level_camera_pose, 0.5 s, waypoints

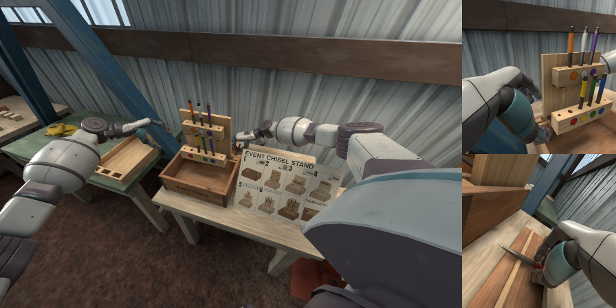R 48 699 777, -25 96 9, -92 -26 30, 19, tips 22 38 154, 29 77 155, 6 77 155. L -337 475 601, 63 77 5, -37 36 -86, 69, tips 21 -13 153, 30 -102 154, 6 -103 154. Base. Head -32 44. Camera 735, 0 69 72, 100 0 0
R512675444475596509408474530019t500500500i500500500m500500500 L416619400563577505463536414069t500500500i500500500m500500500 B500500500 E500500

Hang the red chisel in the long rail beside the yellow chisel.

R512675444475596509408474530006t500507500i500494500m500494500 Lm500499500
